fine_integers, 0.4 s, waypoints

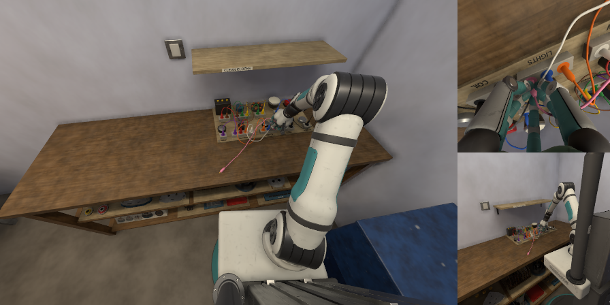R 681 -117 60, 35 16 -92, 85 34 39, 5, tips 0 -13 145, 10 -2 147, 5 9 146, -5 8 145, -10 -2 146. Base. Camera 13 184 724, 58 -2 -81, -3 -100 0
68131,-11686,6006,16154,23981,5026,541,0,-1275,14451,1037,-181,14717,463,864,14557,-514,807,14541,-1018,-234,14649,0,0,0

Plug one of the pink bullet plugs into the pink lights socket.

68205,-11532,4964,16164,24005,5024,2720,0,1111,12739,-2849,918,11153,-1590,-2178,11362,1547,-2164,11357,2681,894,11240,0,0,1
